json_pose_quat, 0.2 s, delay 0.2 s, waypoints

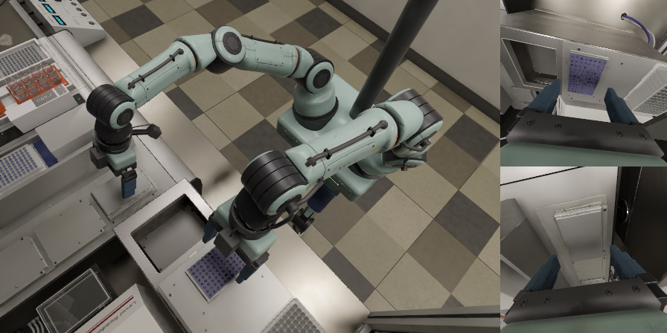R 582 -233 1020, 30 1 -95, -2 100 1, 94. L 513 96 1140, 34 0 -94, -1 100 0, 83. Camera 582 175 1698, -35 -29 -89, -74 66 7
{"right": {"position": [0.582, -0.233, 1.020], "rotation": [0.153, -0.007, 0.988, 0.004], "gripper": 0.094}, "left": {"position": [0.513, 0.096, 1.140], "rotation": [0.172, -0.006, 0.985, 0.001], "gripper": 0.083}}

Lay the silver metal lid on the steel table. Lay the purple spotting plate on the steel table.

{"right": {"position": [0.589, -0.234, 1.015], "rotation": [0.156, -0.007, 0.988, 0.001]}, "left": {"position": [0.512, 0.097, 1.140], "rotation": [0.172, -0.006, 0.985, 0.000]}}
